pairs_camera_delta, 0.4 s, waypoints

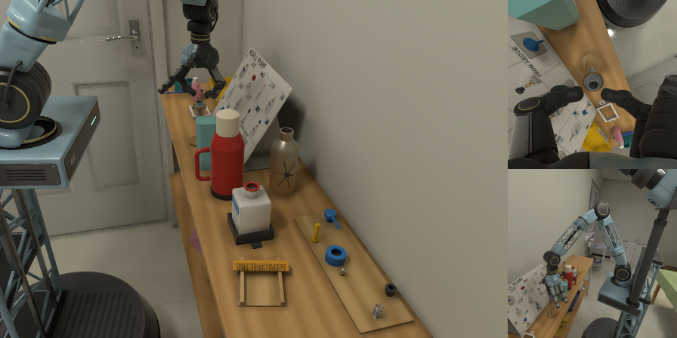R -174 -239 1379, -7 84 53, -96 -19 18, 28, tips 0 -27 158, 30 122 159, 0 24 160, -30 124 157. Base. Camera 714, 4 -84 -53

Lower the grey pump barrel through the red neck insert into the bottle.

position x=-4 y=+22 z=+15 rotation rx=+0.1 ry=+0.1 rz=+0.6 thumb thumb_x=+0 thumb_y=-1 thumb_z=+0 index index_x=+0 index_y=+3 index_z=-3 middle middle_x=+0 middle_y=+0 middle_z=+0 ring ring_x=+0 ring_y=+0 ring_z=+0 | base forward=+0 left=+0 turn_left=+0.0
